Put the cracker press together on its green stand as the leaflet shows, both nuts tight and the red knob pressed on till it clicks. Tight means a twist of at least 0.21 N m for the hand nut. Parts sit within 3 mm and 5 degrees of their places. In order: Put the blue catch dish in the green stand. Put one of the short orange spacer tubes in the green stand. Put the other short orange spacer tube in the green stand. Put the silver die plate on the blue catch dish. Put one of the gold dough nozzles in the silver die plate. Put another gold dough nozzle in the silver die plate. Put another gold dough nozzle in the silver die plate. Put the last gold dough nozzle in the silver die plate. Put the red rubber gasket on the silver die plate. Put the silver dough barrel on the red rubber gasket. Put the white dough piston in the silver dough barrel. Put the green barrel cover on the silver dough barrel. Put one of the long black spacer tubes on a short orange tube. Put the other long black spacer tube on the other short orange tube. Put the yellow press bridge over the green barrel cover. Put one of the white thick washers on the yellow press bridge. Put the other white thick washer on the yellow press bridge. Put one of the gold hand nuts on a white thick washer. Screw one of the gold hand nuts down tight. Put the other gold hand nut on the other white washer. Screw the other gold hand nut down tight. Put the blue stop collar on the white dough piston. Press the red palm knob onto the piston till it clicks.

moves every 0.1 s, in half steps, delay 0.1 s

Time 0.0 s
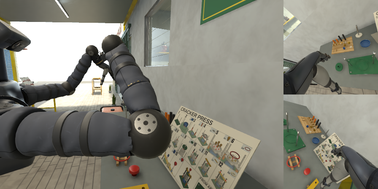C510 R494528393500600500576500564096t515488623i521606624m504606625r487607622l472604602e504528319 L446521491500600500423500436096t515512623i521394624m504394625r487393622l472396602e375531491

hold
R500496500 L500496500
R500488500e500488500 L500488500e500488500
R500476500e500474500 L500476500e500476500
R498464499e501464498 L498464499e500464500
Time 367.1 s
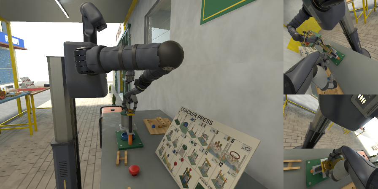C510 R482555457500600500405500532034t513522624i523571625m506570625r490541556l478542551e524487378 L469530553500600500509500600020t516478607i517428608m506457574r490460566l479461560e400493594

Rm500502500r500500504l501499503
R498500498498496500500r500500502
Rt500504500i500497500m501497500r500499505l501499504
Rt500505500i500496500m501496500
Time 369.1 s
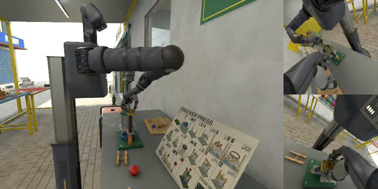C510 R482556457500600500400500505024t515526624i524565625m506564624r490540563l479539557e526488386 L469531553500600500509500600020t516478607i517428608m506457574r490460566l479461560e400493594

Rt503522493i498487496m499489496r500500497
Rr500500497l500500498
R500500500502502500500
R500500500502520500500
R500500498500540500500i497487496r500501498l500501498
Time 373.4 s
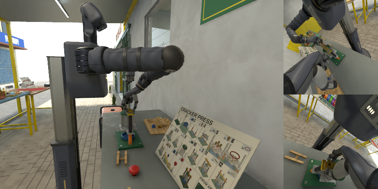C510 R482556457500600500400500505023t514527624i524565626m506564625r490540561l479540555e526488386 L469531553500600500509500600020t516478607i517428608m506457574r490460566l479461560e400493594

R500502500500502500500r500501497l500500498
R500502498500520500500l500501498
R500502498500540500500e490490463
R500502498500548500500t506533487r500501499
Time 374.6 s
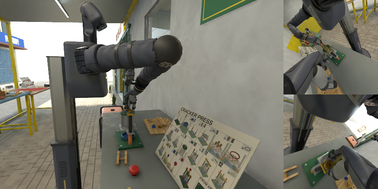C510 R482556457500600500430500572022t508528624i525563625m507566625r490543556l478542551e519483368 L469530553500600500509500600020t516478607i517428608m506457574r490460566l479461560e400493594

hold
Rt514528490i496487495m499486494
R500500498t505511498i498495498m499495498
R498498498t499499500i500499500m500501500
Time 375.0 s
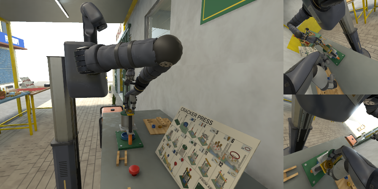C510 R483556457500600500431500572022t510528624i525564625m507565625r490543556l478542551e519483368 L469531553500600500509500600020t516478607i517428608m506457574r490460566l479461560e400493594

Rt499498500i501501500m500502500
R500500498500498500500t500497500i500502500m501503500
R500500498500470500500t501496500i500504500m501504500
R500500500500436500500t504490500i500511500m500510500r500500503l500499501
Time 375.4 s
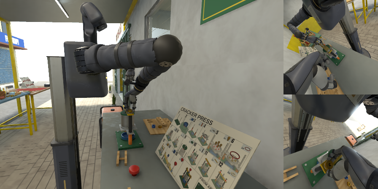C510 R483556457500600500430500572027t508525624i526566626m507568626r490543556l478542551e519483368 L469531553500600500509500600020t516478607i517428608m506457574r490460566l479461560e400493594

R502500502500418500500t505492501i499510500m499508500r500498506l501498505
R500500504500420500500t505496501i498507500m499504500r500499504l500498504
R500498504500448500500t503500500i498502500r500498505l501498506
R498498500500480500500t502501500i499500500r500499504
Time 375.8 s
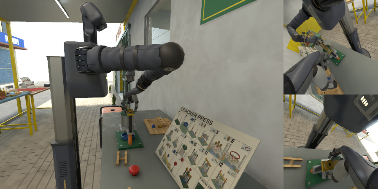C510 R483556457500600500403500525045t513517625i525576626m506577626r490542561l478540554e524487380 L470531553500600500509500600020t516478607i517428608m506457574r490460566l479461560e400493594

Rr500498503l501499504
Rt501504500i500496500m500496500r500499503
Rt501505500i500494500m500495500
R502500502t501505500m500495500
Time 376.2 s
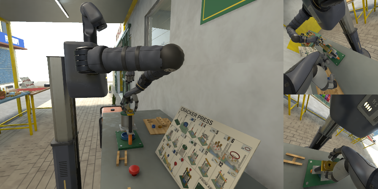C510 R482555457500600500401500516042t514518625i524576626m506575626r490540565l479539559e525487383 L469530553500600500509500600020t516478607i517428608m506457574r490460566l479461560e400493594

Rt500505500i500494500m500494500
Rt500504500i500494500m500494500
Rt500504500i500494500m500494500
Rt500500499i500494500m500494500
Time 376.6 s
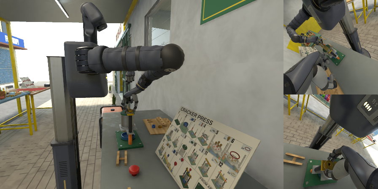C510 R482555457500600500401500517029t515524625i524568626m506568626r490540566l479539559e525487383 L469531553500600500509500600020t516478607i517428608m506457574r490460566l479461560e400493594

Rt500505499i500497499m500497499
Rt502518495i499492497m500492496r500501498l500501499
Rt503531490i498487495m499487493r500500497l501500497
Rt504534487i497484495m499485493
R500502500t503533487i497484494m499484493r500500497l501500497
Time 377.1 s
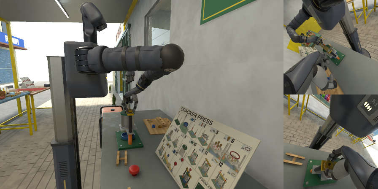C510 R482555457500600500401500517024t515526624i524565625m506565625r490540564l479539558e525487383 L469531553500600500509500600020t516478607i517428608m506457574r490460566l479461560e400493594

Ri497483494r500500497
R498502500l500500498
Rr500500497l500500498
hold
Rr500501497l500501498
hold
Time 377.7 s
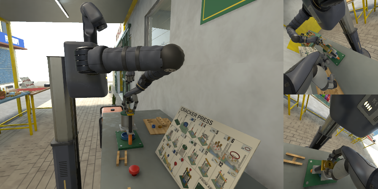C510 R483556457500600500401500517022t515527624i524565625m505564625r490540559l479539554e525487383 L469531553500600500509500600020t516478607i517428608m506457574r490460566l479461560e400493594

hold
Rr500501498l500501499
R498502500500502500500
R498502500500516500500
R500502500500532500500t502532487r499502499l500501499
R500502500500542500500
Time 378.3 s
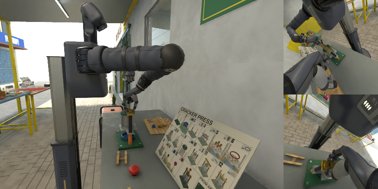C510 R483556457500600500402500522022t515527624i524565625m505564625r490541556l478541552e525487381 L470531553500600500509500600020t516478607i517428608m506457574r490460566l479461560e400493594

R500502500500544500500e486488462
R500502502500544500500t508532487 Le500502500
R502500504500544500500
R502502504502544500500t513532488
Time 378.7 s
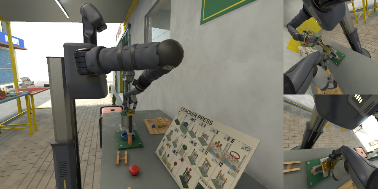C510 R482556456500600499414500551021t507528623i524563625m505565625r490543556l478542551e522485374 L469530552500600500509500600020t516478607i517428608m506457574r490460566l479461560e400494594

R504500502502542498500
R504500504500528498500t517532488m500483493
R504500504500512500500
Rt519532487m500482492
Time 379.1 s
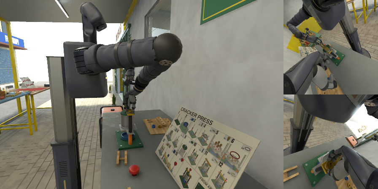C510 R482556456500600500430500572021t506528623i524562625m505566625r490543556l478542551e519482369 L469530552500600500509500600020t516478607i517428608m506457574r490460566l479461560e400493594

hold
Rt516527491i497488496m500485494
Rt506511498i499495499m500494498
R504498502t498500500i500500499m499500500
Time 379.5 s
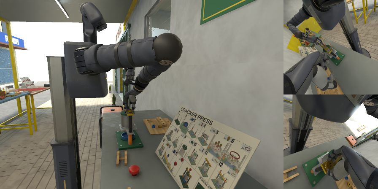C510 R482556456500600500431500572022t507528623i525562625m506566625r490543556l478542551e519482369 L469530553500600500509500600020t516478607i517428608m506457574r490460566l479461560e400493594

Rt498498499i500501499m499502500
R502500500500498500500t498497499i500502499m499504500
R502500500500468500500t499496499i500503500m500504500
R500500500500436500500t503491501i500510501m500509500r500499502l500499501
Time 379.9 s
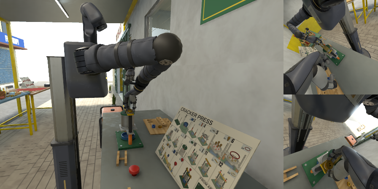C510 R482555457500600500431500572026t506526623i525565625m506567625r490543556l478542551e519482369 L469531553500600500509500600020t516478607i517428608m506457574r490460566l479461560e400493594

R500500502500420500500t506493501i499511501m501507500r500498506l501498505
R500500502500420500500t507496502r500499505l500499504
R500500502500448500500t506499501i499502500r500499503l500499503
R498500500500480500500r500498504l501498503
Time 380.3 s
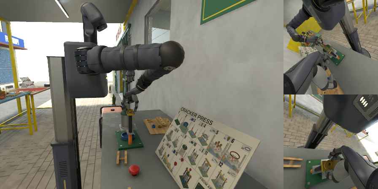C510 R483555457500600500405500532043t510518624i525575625m506576625r490541559l478540554e524486380 L470531553500600500509500600020t516478607i517428608m506457574r490460566l479461560e400493594

Rl501498503
Rt501505500i500497500m500496500r500500505l501500504
Rt501506500i500495500m500495500
Ri500495500m500495500
